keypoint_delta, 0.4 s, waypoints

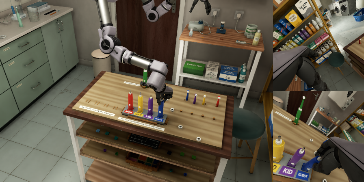R 139 805 1036, 1 100 0, 55 0 84, 21, tips 15 29 125, 22 65 126, 5 65 126, -11 40 66, -27 37 59. L 432 491 1631, 0 100 0, -94 0 35, 96, tips 15 12 123, 26 -105 124, 5 -106 125, -16 -106 122, -40 -102 103. Base. Camera 953, 0 58 82, 100 0 0

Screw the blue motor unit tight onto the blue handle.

R500499500507501516492501485t501512496i500494499m500493497r500501498l500500498 L500500500499501500499501500
